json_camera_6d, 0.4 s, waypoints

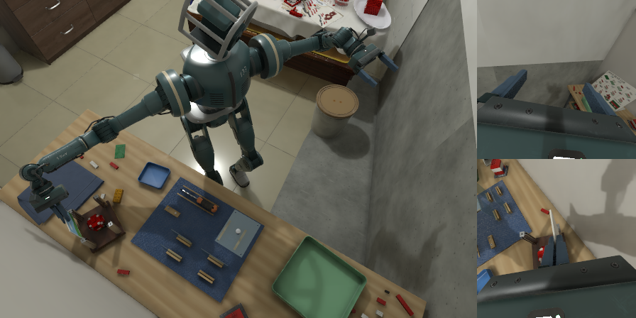R -647 225 1125, 40 85 34, -82 50 -29, 2. L 516 -296 1065, 62 74 -25, -78 54 -32, 110. Base. Camera 1308, 1 -48 -88
{"right": {"position": [-0.647, 0.225, 1.125], "rotation": [0.418, 0.156, -0.895, -0.816, 0.497, -0.295], "gripper": 0.002}, "left": {"position": [0.516, -0.296, 1.065], "rotation": [0.100, -0.392, -0.915, -0.780, 0.540, -0.316], "gripper": 0.110}, "base": [0.000, 0.000, 0.000]}

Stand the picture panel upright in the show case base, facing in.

{"right": {"position": [-0.648, 0.248, 1.167], "rotation": [0.410, 0.153, -0.899, -0.821, 0.492, -0.291], "gripper": 0.000}, "left": {"position": [0.516, -0.296, 1.065], "rotation": [0.100, -0.392, -0.915, -0.780, 0.540, -0.316], "gripper": 0.110}, "base": [0.000, 0.000, 0.000]}
